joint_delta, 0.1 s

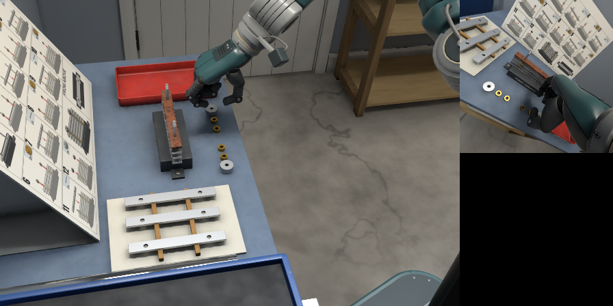R joints 46 121 -62 127 71 -40 50, 351 -468 64, 0 0 -100, 92 -39 0, 15, tips 17 26 106, 17 68 108, 6 43 74, -10 40 66, -22 39 60. Torso joints 556. Camera 825 211 782, -42 -56 -72, -82 57 5

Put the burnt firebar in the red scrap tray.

R492503598471607438433499t500499500i500500499m500500500l500500500
